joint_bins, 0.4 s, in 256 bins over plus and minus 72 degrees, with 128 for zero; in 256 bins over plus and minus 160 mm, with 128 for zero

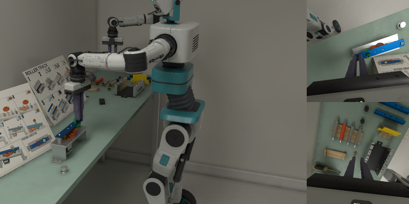R joints 106 50 -109 87 -79 84 -68, 515 -309 184, 0 0 -100, -98 -22 0, 20. L joints 37 92 -45 111 88 -83 -168, 350 469 120, 0 0 -100, 15 99 0, 10. Torso joints 390. Base. Camera -357 1781 719, 25 -91 -33, -96 -28 4

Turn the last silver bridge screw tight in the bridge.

128 128 128 128 128 128 128 40 128 128 128 128 128 128 128 49 128 128 128 128
